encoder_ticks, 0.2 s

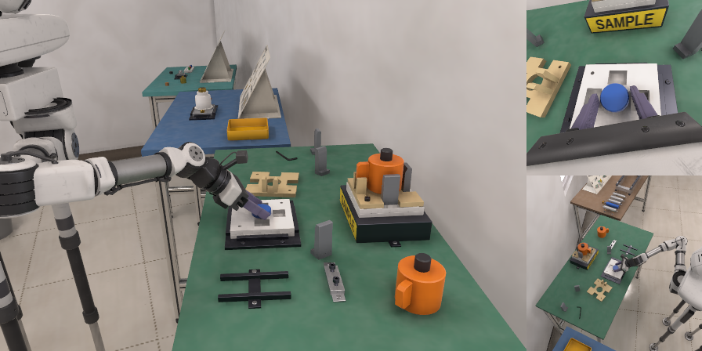R joints 74 99 -96 133 -125 45 55, 738 12 47, 68 28 -68, 38 -92 0, 56. Torso joints 580. Base. Camera 865 -930 559, -11 91 -41, 99 10 -4
2890,3178,956,3562,630,2558,2672,56,580,0,0,2048

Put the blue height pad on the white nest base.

2890,3178,956,3562,630,2557,2672,60,580,0,0,2048
